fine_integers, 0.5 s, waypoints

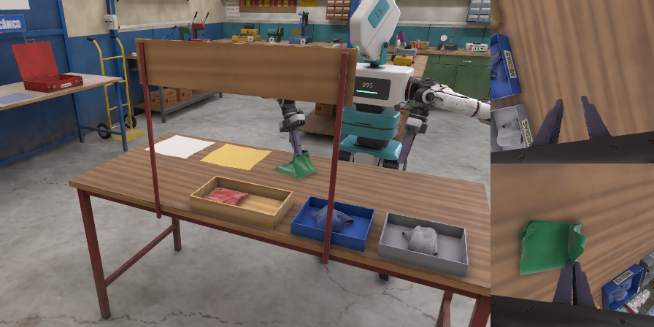R 499 -175 890, 33 43 -84, 21 83 51, 4. L 467 257 941, 32 -12 -94, -95 -2 -32, 37. Base. Camera 1982 501 1523, -77 -50 -39, -54 84 0
49861,-17497,88954,4295,27415,7225,408,46678,25661,94145,-20925,20924,-4751,3686,0,0,0

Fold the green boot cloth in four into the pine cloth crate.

49573,-18770,88217,4348,27200,7902,0,46685,25667,94141,-20922,20916,-4736,3686,0,-4,3
